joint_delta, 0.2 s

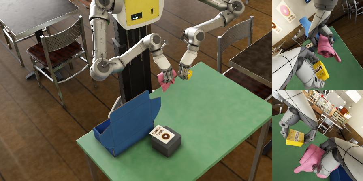R joints 53 34 -88 136 15 -103 103, 450 -20 176, 0 0 -100, 100 7 0, 28, tips 15 28 134, 25 73 135, 7 71 136, -11 67 132. L joints 44 56 -71 136 36 -57 37, 470 88 176, 0 -1 -100, -55 83 -1, 51, tips 12 -12 134, 25 -80 135, 7 -80 135, -11 -80 131. Torso joints 841. Base. Camera 1805 -733 1536, -68 26 -69, 42 90 -8

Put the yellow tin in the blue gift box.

R499502500501499501500499t500501500i500500500m500500500r500500500 L502498499499501497501485t498483498i500507499m500505499r500503499 B495468516
